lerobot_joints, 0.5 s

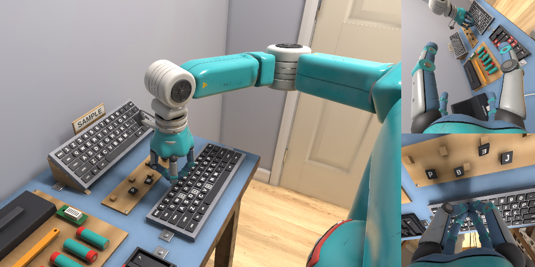R joints 67 49 -57 104 -99 97 31, 455 -192 49, 0 1 -100, -83 -56 0, 4, tips 0 -7 122, 10 0 122, 0 10 122, -10 0 122. L joints 43 66 -11 118 -71 67 -130, 438 201 261, 27 -80 -53, -94 -12 -31, 126, tips 0 73 123, 73 0 123, 0 -73 123, -73 0 123. Torso joints 411. Base. Camera 190 218 501, 36 -73 -58, -89 -45 2
{"right_j1.pos": 67.2, "right_j2.pos": 48.6, "right_j3.pos": -57.2, "right_j4.pos": 103.6, "right_j5.pos": -99.4, "right_j6.pos": 96.6, "right_j7.pos": 30.9, "right_grip.pos": 3, "right_thumb_x.pos": 0.0, "right_thumb_y.pos": -7.5, "right_thumb_z.pos": 121.8, "right_index_x.pos": 9.5, "right_index_y.pos": 0.0, "right_index_z.pos": 122.3, "right_middle_x.pos": 0.0, "right_middle_y.pos": 9.6, "right_middle_z.pos": 122.0, "right_ring_x.pos": -9.6, "right_ring_y.pos": 0.0, "right_ring_z.pos": 121.9, "left_j1.pos": 43.3, "left_j2.pos": 66.3, "left_j3.pos": -10.9, "left_j4.pos": 117.5, "left_j5.pos": -71.2, "left_j6.pos": 67.4, "left_j7.pos": -130.2, "left_grip.pos": 100, "left_thumb_x.pos": 0.0, "left_thumb_y.pos": 72.7, "left_thumb_z.pos": 123.1, "left_index_x.pos": 72.8, "left_index_y.pos": 0.0, "left_index_z.pos": 123.1, "left_middle_x.pos": 0.0, "left_middle_y.pos": -72.8, "left_middle_z.pos": 123.1, "left_ring_x.pos": -72.8, "left_ring_y.pos": 0.0, "left_ring_z.pos": 123.1, "t1.pos": 410.7, "forward.pos": 0.0, "left.pos": 0.0, "turn_left.pos": 0.0}

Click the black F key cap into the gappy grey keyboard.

{"right_j1.pos": 62.4, "right_j2.pos": 52.3, "right_j3.pos": -55.0, "right_j4.pos": 115.1, "right_j5.pos": -100.0, "right_j6.pos": 98.1, "right_j7.pos": 70.7, "right_grip.pos": 0, "right_thumb_x.pos": 0.0, "right_thumb_y.pos": -3.5, "right_thumb_z.pos": 119.7, "right_index_x.pos": 1.0, "right_index_y.pos": 0.0, "right_index_z.pos": 117.7, "right_middle_x.pos": 0.0, "right_middle_y.pos": 2.2, "right_middle_z.pos": 117.4, "right_ring_x.pos": -2.1, "right_ring_y.pos": 0.0, "right_ring_z.pos": 117.3, "left_j1.pos": 43.3, "left_j2.pos": 66.3, "left_j3.pos": -10.9, "left_j4.pos": 117.5, "left_j5.pos": -71.2, "left_j6.pos": 67.3, "left_j7.pos": -130.1, "left_grip.pos": 100, "left_thumb_x.pos": 0.0, "left_thumb_y.pos": 72.7, "left_thumb_z.pos": 123.1, "left_index_x.pos": 72.8, "left_index_y.pos": 0.0, "left_index_z.pos": 123.1, "left_middle_x.pos": 0.0, "left_middle_y.pos": -72.8, "left_middle_z.pos": 123.1, "left_ring_x.pos": -72.8, "left_ring_y.pos": 0.0, "left_ring_z.pos": 123.1, "t1.pos": 410.7, "forward.pos": 0.1, "left.pos": 0.0, "turn_left.pos": 0.0}
